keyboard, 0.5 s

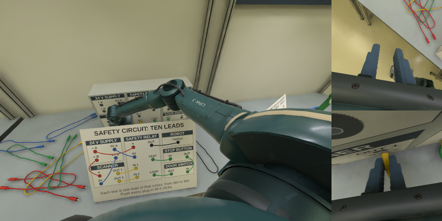R -245 540 497, -8 89 46, 98 0 17, 11. L -520 213 -87, -26 90 35, 80 0 60, 25. Base. Head -37 40. Camera 587, 0 64 77, 100 0 0

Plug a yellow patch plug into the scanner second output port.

R> d1 s8 z11
